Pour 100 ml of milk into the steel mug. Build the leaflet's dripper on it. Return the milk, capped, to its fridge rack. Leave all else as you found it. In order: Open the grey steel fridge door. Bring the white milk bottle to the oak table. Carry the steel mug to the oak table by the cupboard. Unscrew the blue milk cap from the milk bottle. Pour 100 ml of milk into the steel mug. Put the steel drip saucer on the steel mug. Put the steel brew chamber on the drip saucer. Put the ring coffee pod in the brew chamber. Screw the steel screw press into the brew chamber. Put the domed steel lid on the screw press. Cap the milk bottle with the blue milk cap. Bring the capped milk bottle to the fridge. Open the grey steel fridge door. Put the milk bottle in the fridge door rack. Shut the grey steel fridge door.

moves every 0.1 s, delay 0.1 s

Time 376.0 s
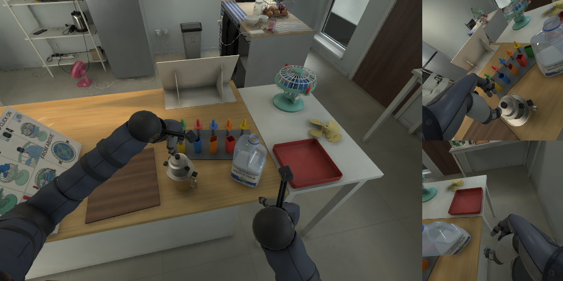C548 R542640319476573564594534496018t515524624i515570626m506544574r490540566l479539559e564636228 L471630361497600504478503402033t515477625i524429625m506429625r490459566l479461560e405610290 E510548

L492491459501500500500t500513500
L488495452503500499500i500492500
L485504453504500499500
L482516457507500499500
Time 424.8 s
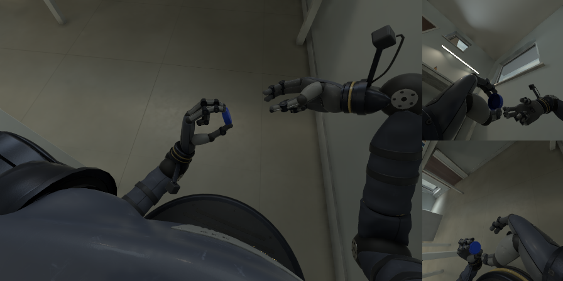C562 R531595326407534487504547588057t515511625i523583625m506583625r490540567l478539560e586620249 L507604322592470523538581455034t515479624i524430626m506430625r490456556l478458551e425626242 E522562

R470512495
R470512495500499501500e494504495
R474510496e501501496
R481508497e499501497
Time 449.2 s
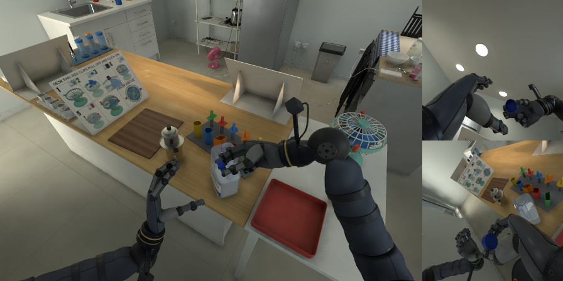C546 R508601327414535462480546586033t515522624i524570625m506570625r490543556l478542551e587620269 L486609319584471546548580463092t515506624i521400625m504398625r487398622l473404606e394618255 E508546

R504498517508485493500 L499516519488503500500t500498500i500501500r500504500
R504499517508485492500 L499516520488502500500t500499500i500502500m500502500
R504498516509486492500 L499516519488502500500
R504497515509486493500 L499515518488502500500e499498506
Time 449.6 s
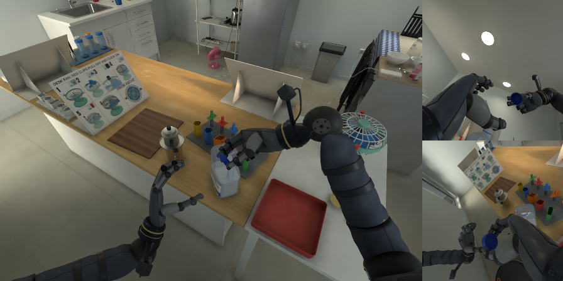C546 R510601333428549450466538586033t515522624i524570625m506570625r490543556l478542551e587612279 L486616327586479547546572448083t515502624i521404625m504403625r487404622l473407608e394618256 E508546

R504498515509485493500 L499516518487502500500e498497507
R503499515509485492500 L499516518487502501500
R503499515509486492500 L499516519488502501500
R502500515509486493500 L499516519488502500500
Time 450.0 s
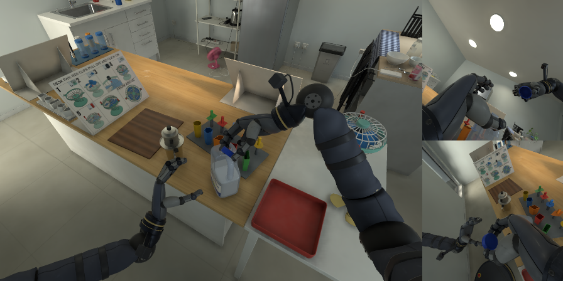C546 R513601340446563443451532581033t515522624i524570625m506570625r490543556l478542551e585604289 L485623335587488547544561434082t515502624i521405625m504405625r487404622l473407608e394617259 E508546

R502501514509485493500 L499516519487502500500
R502502513509485493500 L499515518487502500500
R501502513509486494500 L499515518488502500500
R500503513510486495500e497481513 L499516519488502500500
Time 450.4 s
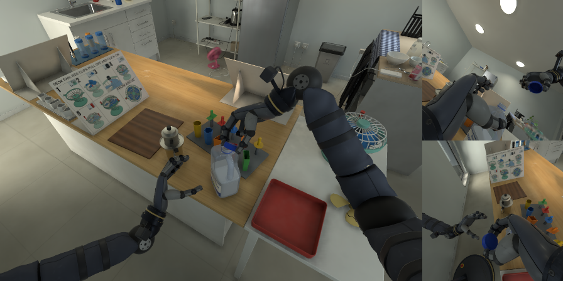C546 R514602346466574442437527573033t515522624i524570625m506570625r490543556l478542551e582596296 L485631343589496546542547423082t515502624i521405625m504405625r487404622l473407608e394617261 E508546

R500504513511486497500e501482510 L499516519487502500500
R501505513512486499500e498487508 L499516519487502501500
R500506512512486500500e495492506 L499516519488502501500
R499506512512486500500 L499516519488502500500
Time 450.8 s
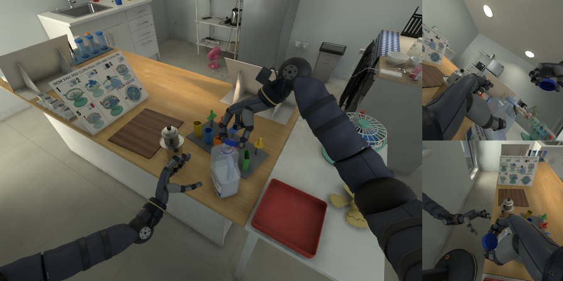C546 R515604352481584450423519561033t515522624i524570625m506570625r490543556l478542551e580590300 L485638351590504543539532414082t515502624i521405625m504405625r487404622l473407608e395616265 E508546

R499507512511486501500 L499516519487502500500
R499508511511485500500 L499516519487502501500
R498508511512485500500 L499516519488503501500
R498509511512486500500 L499516519488502500500
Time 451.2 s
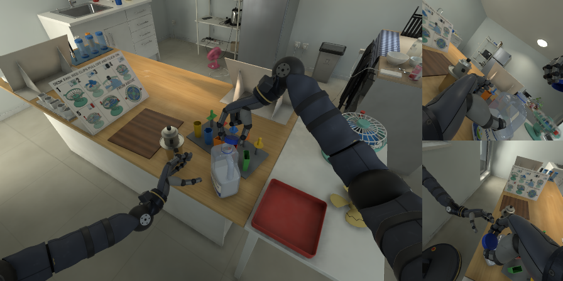C546 R515608357490592461411509545033t515522624i524570625m506570625r490543556l478542551e577588302 L484645359592511538536515408082t515502624i521405625m504405625r487404622l473407608e397616270 E508546

R499509511512486500500 L499516520488502500500
R499509511512485500500 L500514516489502501500
R499509511512485500500 L499507509
R498509510511486500500
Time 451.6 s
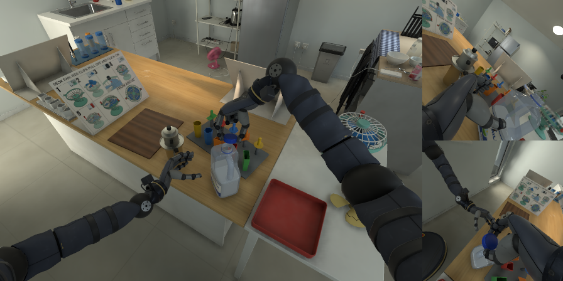C546 R514612363497597477403503526033t515522624i524570625m506570625r490543556l478542551e574586303 L484652366593517533533500406082t515502624i521405625m504405625r487404622l473407608e398616274 E508546

R498508510511486500500
R499509510512485500500
R499509511512485500500
R499508509510488500500
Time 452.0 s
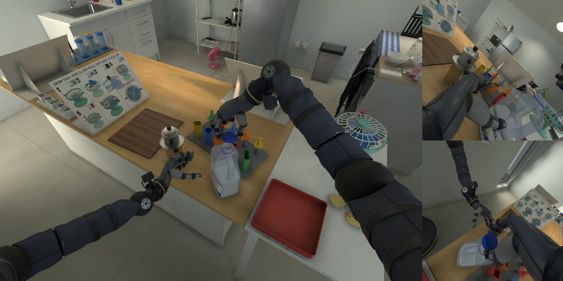C546 R514616368500600493400500504033t515522624i524570625m506570625r490543556l478542551e571585305 L484652367593518533533500406082t515502624i521405625m504405625r487404622l473407608e399616274 E508546

R500504505505494500500
R500501501502498500500
hold
R501500499500500500500
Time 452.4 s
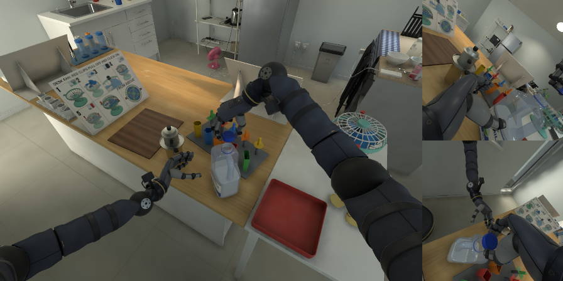C546 R513617370500600500400500496033t515522624i524570625m506570625r490543556l478542551e570584305 L484652367593518533533500406082t515502624i521405625m504405625r487404622l473407608e398616274 E508546

L504501501t500497500i500501500r500502500l499498499
L514504504t500492501i500504501m500502500
R500500500t504529491 L522507507t500498500i500501500m500501500
L525507508499499499500t500501500m500502500e522510509
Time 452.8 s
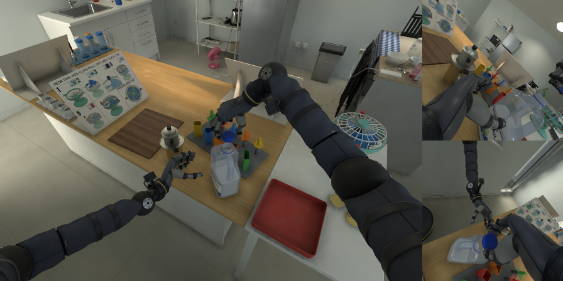C546 R514618370500600500400500496033t515522624i524570625m506570625r490543556l478542551e570584305 L488653368593517533533500406075t515497625i521407626m504406625r487406622l473409608e403618275 E508546

L525506508m500501500
L524504508
L522503507
L521501508
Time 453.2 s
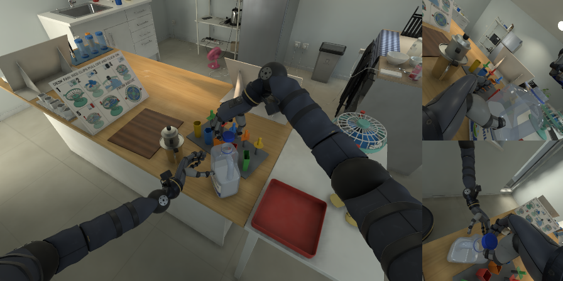C546 R513618370500600500400500496033t516522625i524570625m506570625r490543556l478542551e570584305 L498655371593517533534499406077t515499624i521406625m504407625r487406622l473409608e412622279 E508546

L521501508
L521500507
L520500506
L516500506
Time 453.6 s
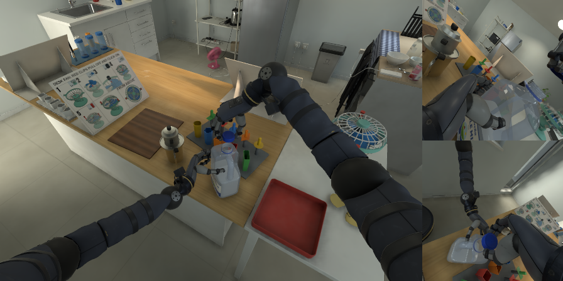C546 R513618370500600500400500496033t516522625i524570625m506570625r490543556l478542551e570584305 L507655374593517533534499406078t515499624i521406625m504407625r487406622l473409608e421624281 E508546

L511500504
L505500502
Ll500498499
Ll500498499
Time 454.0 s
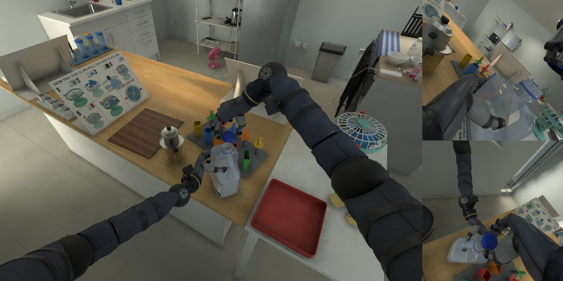C546 R513618370500600500400500496033t516522625i524570625m506570625r490543556l478542551e570584305 L511655376593517533534499406078t515500624i521406625m504407625r487406622l473408608e424624282 E508546

Ll499495498
Li500507500m500507500r500506500l499500500
Rt502529491 Li500512500m500512500r500512500
Li500512500m500512500r500512500
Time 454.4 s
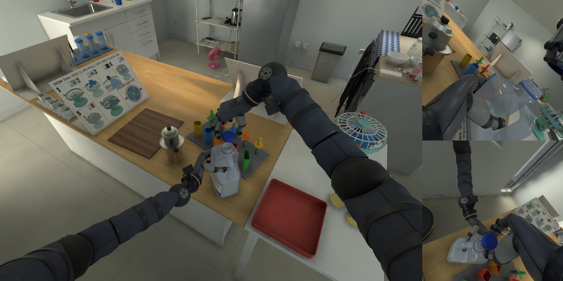C546 R513618370500600500400500496033t516522625i524570625m506570625r490543556l478542551e570584305 L511655376593517534534499406074t515500624i521411625m504411625r487410622l473409609e424624282 E508546

Li500512500m500512500r500512500
Lt501486501i500505500m500502500r500501500l500499500
Lt502465498i500512499m500504499r501503499l500499500
Lt503449491i499520496m500509497r501505499l500501500
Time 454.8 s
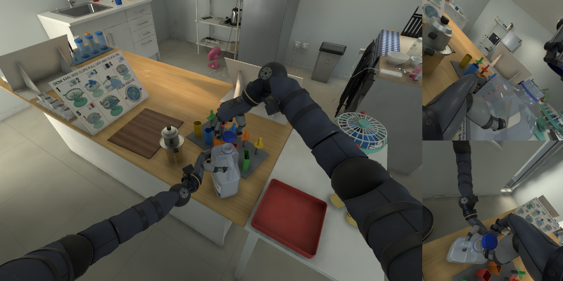C546 R513618370500600500400500496033t516522624i524570625m506570625r490543556l478542551e570584305 L511655376593517534534499406064t515497625i521418626m504417626r487416622l473411609e424624282 E508546

Li499524496m500513497
Lt503454488i499529494m501517496r500508499
R499500500 Lt503453488
R499500500 L499500500
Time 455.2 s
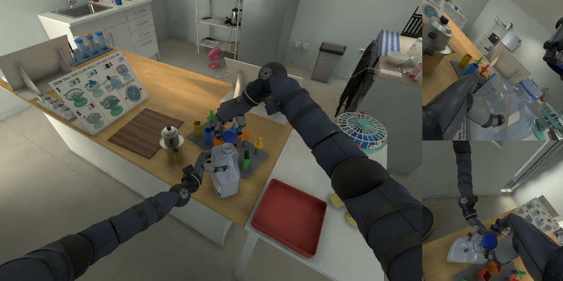C546 R513618370500600500400500496033t516522624i524570625m506570625r490543556l478542551e570584305 L511655376593517533534500406061t515494625i521418625m504417625r487416622l473412609e424624282 E508546

Rt501529491 Li500527494r501508499
hold
R500502500
R500508499
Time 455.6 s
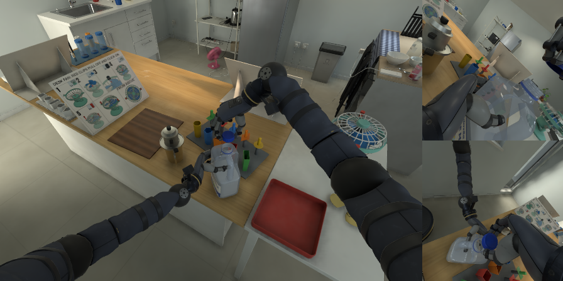C546 R513618370500600500400500496033t515522624i524570625m506570625r490543556l478542551e569584305 L511655376593517534534500406061t516494625i521418625m504418625r488417622l473412609e424624282 E508546

R500514499 L499500500500500500500
R500516499
R500515500
R499512500
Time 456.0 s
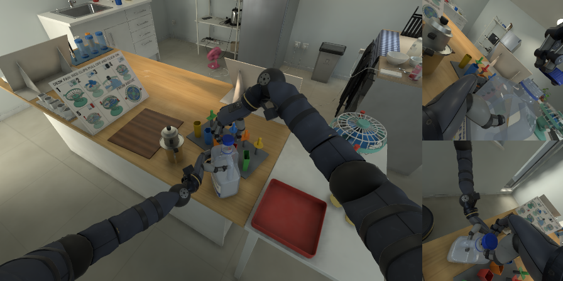C546 R513624370500600500400500496033t515522624i524570625m506570625r490543556l478542551e569587304 L511656376593517534534500406061t516494625i521418625m504418625r488417622l473412610e424624282 E508546

R499508500
Lt501452489i499526495l500499500
hold
hold
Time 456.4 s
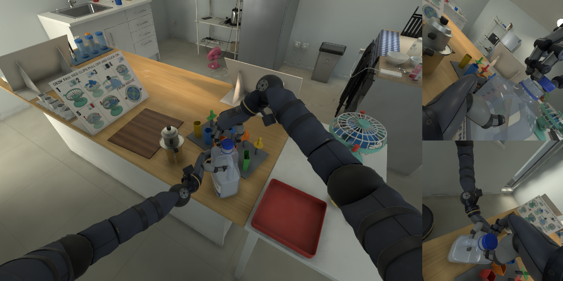C546 R513626370500600500400500496033t515522624i524570625m506570625r490543556l478542551e569588304 L511655376593517534534500406061t516494625i521418625m504418625r488417622l473412609e424624283 E508546

hold
hold
R500502500
R500505500
